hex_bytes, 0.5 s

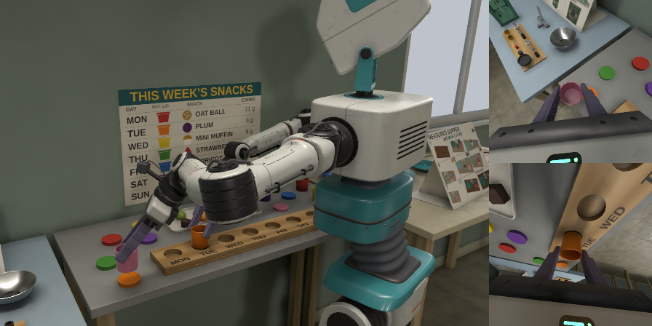R -119 560 1130, -40 79 -45, 75 0 -66, 51. L -274 509 915, -60 80 -4, -6 0 100, 52. Base. Camera 633, 1 30 95, 100 -2 0

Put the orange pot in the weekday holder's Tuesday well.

8808028A6800800800710800800800800800800A4B800800800
